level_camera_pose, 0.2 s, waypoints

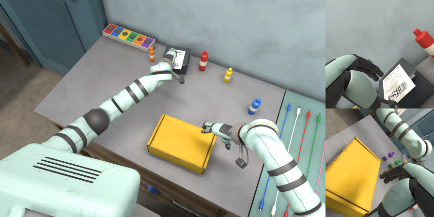R 173 740 323, 2 99 10, -78 -5 62, 81, tips 13 -11 103, 18 89 104, 3 89 105. L 37 786 708, 10 89 44, -20 45 -87, 50, tips 13 -8 104, 18 -70 105, 3 -71 105. Base. Camera 903, -1 86 51, 100 1 0
R543685331502599510422495562081t500500500i500500500m500500500 L509696427510589544480545413050t500500500i500500500m500500500 B500500500

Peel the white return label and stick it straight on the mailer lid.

R543685330501599510422495562081m500500501 L510698428510589544480545413050t500499500
